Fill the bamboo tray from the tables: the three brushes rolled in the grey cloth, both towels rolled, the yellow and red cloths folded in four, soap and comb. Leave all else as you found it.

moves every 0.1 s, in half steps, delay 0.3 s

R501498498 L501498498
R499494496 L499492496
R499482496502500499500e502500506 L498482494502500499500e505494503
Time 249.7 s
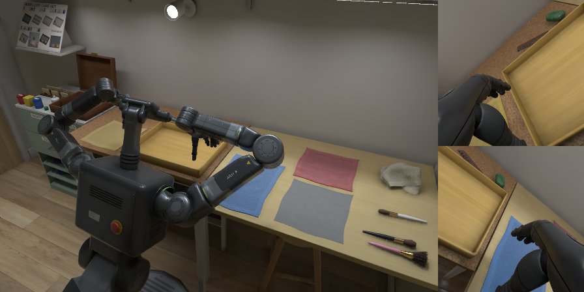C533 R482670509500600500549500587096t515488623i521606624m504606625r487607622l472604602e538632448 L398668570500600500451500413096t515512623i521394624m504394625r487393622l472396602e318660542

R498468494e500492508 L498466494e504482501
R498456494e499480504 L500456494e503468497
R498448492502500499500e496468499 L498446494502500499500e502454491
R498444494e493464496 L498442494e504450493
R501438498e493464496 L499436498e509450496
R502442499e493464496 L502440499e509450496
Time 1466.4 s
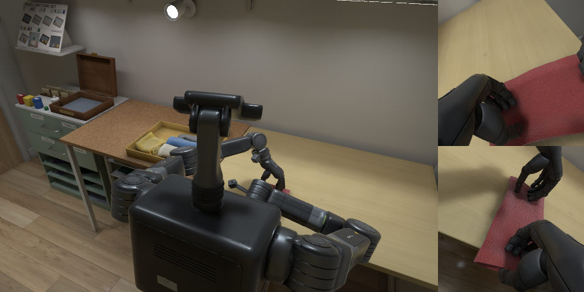C533 R532708449484599495554513583030t515524625i522569625m504569625r488569622l473572609e595671393 L551708489484598488404487526030t515475625i521431626m504431625r488430622l473428610e468655469

R499500498t500498500i499502500m500501500r500502500l500502500 L498500499
R499496498t500493500i500509500m500508500r500509500l500507500 L498496499
R499490498t500490499i500513499m500512499r500513500l500510500 L497490497
R499486498i500513499m500513499r500513500l500507500 L497486497
R499482498m500510500r500505500l500504500 L499484496
R499482496i500501500m500502500r500499500 L499482498r501500500
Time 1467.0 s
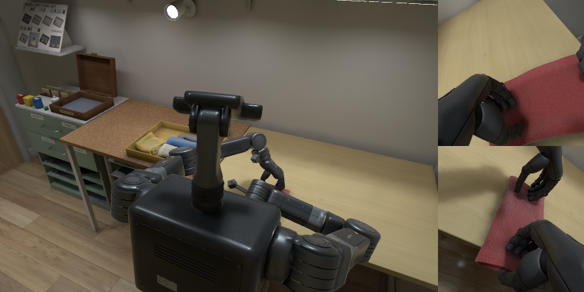C533 R532708448484599494554514583042t515519625i521576625m504575625r487577622l473578609e595671394 L551707489483598488404487526030t515475625i521431626m504430625r487430622l473428610e468655469

R499484496i500497501m500497501 L496482499m500501500
R498492492509496494500 L487480507504492499500
R496498486515494488500 L480478518507484496500
R497504482520492482500 L473476524509480494500
R497506482520492482500 L473476524509480494500
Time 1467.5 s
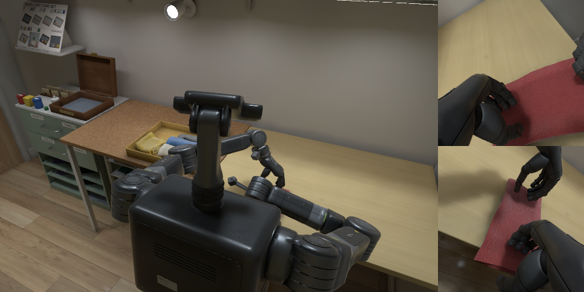C533 R532704448485599496554512584052t515514624i521581625m504580625r487580622l473582609e595670394 L550704489483598489404486525030t515475625i521431626m504430626r488430622l473428610e466653470

R497506482522492482500 L473476524509480494500
R498506484522492482500e502498501 L473476524509478494500e451490511
R499508488523492484500 L466478521507480494500e446490508
R497510490525494485500 L461478516504480493500
R496510493528494487500 L456480513502482493500
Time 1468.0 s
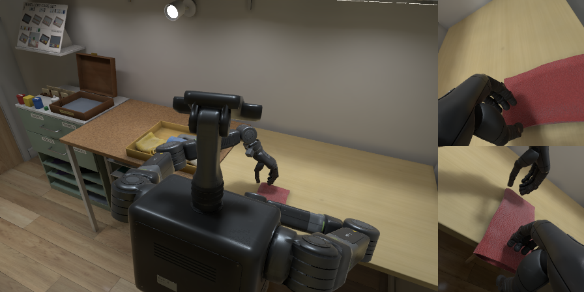C533 R532706444500599513548489587051t515514624i521580626m504580625r488580622l473582609e595670394 L544698496490599494401491506030t515475625i521431626m504431626r488430622l473428610e454652473

R494510493528494489500 L455480512500482494500
R496512493528494489500 L455480512500480494500
R496514493528494489500 L457480511500480494500
R496512493528494487500e494508500 L455480512500482494500
R497512495528494487500 L455480512500482494500
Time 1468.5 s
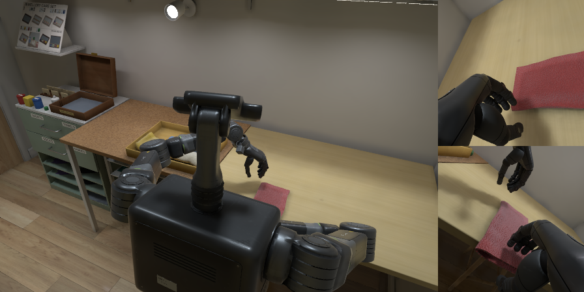C533 R532708444509594533541466585051t515514624i521580626m504580625r487580622l473582609e595672393 L535694500496600495400496492030t515475625i521431626m504431626r488430622l473428610e442651474

R498514494531496486500e489522490 L454482508500484494500
R498518494533498485500e488540476 L455486503500484494500
R498518494536500487500e484548469 L455488501502486493500
R501518496536500487500e485546467 L455490501502486493500
R501520496538500486500e485546465 L453490502502488491500
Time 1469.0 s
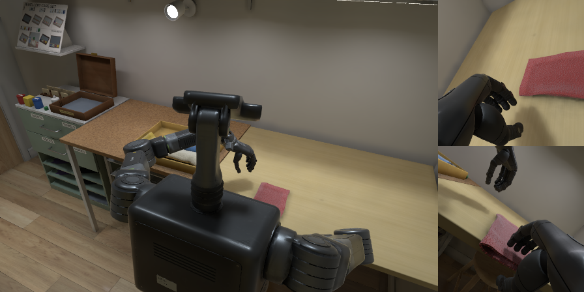C533 R531712444519579558531439573051t515514624i521580626m504580625r487580622l473582609e592678391 L523689503504600495403502475030t515475625i521431626m504431626r488430622l473428610e426651472

R501518498536500487500e485540465 L455492501502488493500
R503512503522500490500e491528471 L465494499503490495500
R507504511509500496500e499514482 L475496498
R510500514e505506486 L481498499500496500500
R510500516e505504486 L483498498
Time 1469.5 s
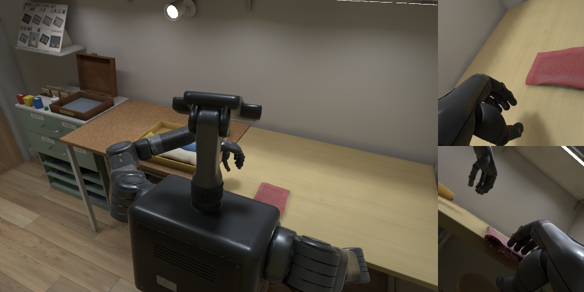C533 R532716444527558577523419553051t515514624i521580626m504580625r487580622l473582609e588688383 L513688504510599498407509465030t515475625i521431626m504431626r488430622l473428610e413650468

R508500514e505504486 L483498498500496500500
R507500513m501500500e503504489 L483498496
R506500507i500499500
Rm501499500
Ri501499500m500499500
